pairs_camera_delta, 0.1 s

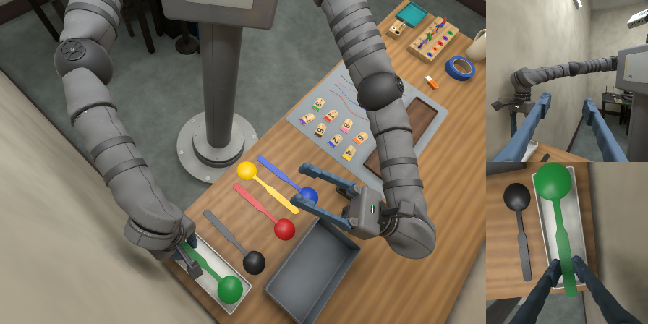R -146 222 672, 3 47 88, -65 68 -34, 20. L 123 46 526, -91 -42 -6, 33 -79 52, 60. Camera 787, 9 -38 -92

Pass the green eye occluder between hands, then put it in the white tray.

R: position x=+0 y=+1 z=+1 rotation rx=-0.1 ry=-0.3 rz=+0.1 grip=-20 | L: position x=+0 y=+0 z=+0 rotation rx=+0.1 ry=+0.0 rz=+0.0
